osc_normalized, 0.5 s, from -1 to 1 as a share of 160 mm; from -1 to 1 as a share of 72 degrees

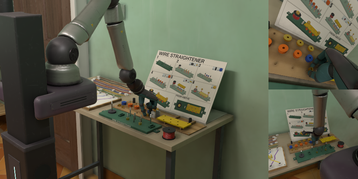R 532 24 16, 0 0 -100, 97 -25 0, 2, tips 15 34 125, 16 59 126, 6 44 71, -10 40 63, -21 40 57. Base. Camera -634 -1068 632, 67 68 -30, 71 -70 0

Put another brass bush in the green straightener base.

[-0.334, -0.006, 0.239, -0.002, 0.001, 0.048, 1.00, 0.000, 0.000, 0.000, 0.000, 0.000, 0.000, 0.000, 0.001, -0.014, 0.000, 0.001, -0.011, 0.000, 0.000, 0.000, 0.000, 0.000, 0.000]
